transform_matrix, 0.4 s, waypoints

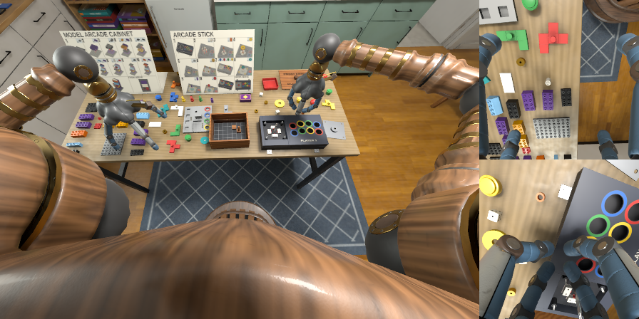R 664 -231 906, 0 -3 -100, -94 33 -1, 26, tips 0 -23 178, 23 0 179, 0 23 179, -23 0 178. L 416 454 969, 0 0 -100, -64 -77 0, 195, tips 0 110 179, 110 0 179, 0 -110 179, -110 0 179. Base. Camera 77 5 1521, 41 4 -91, 11 -99 0
right matrix: -0.328 -0.945 -0.002 0.664 -0.944 0.328 -0.028 -0.231 0.027 -0.007 -1.000 0.906; gripper: 0.026; thumb: 0.000 -0.023 0.178; index: 0.023 0.000 0.179; middle: 0.000 0.023 0.179; ring: -0.023 0.000 0.178
left matrix: 0.768 -0.640 0.002 0.416 -0.640 -0.768 -0.001 0.454 0.002 -0.001 -1.000 0.969; gripper: 0.195; thumb: 0.000 0.110 0.179; index: 0.110 0.000 0.179; middle: 0.000 -0.110 0.179; ring: -0.110 0.000 0.179
base: 0.000 0.000 0.000

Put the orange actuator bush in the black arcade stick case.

right matrix: -0.609 -0.793 0.000 0.727 -0.793 0.609 -0.001 -0.287 0.001 -0.001 -1.000 0.873; gripper: 0.027; ring: -0.024 0.000 0.179
left matrix: 0.768 -0.640 0.003 0.415 -0.640 -0.768 -0.002 0.454 0.004 0.000 -1.000 0.970
